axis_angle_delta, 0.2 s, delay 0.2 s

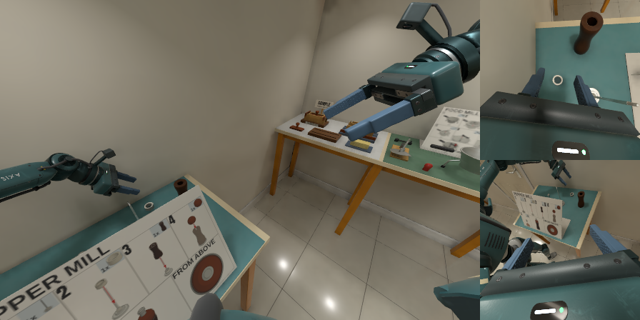R 363 -241 475, 22 76 -61, 94 -33 -7, 110. L 627 313 154, 39 -50 -77, -89 -43 -17, 58. Base. Camera 117 -14 579, 81 -14 -56, -16 -99 0

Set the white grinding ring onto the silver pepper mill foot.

right position: 0.0 0.0 0.0
left position: 0.0 0.7 -5.8; rotation: -0.37 0.12 0.92 17.7
base: 0.0 0.0 0.0
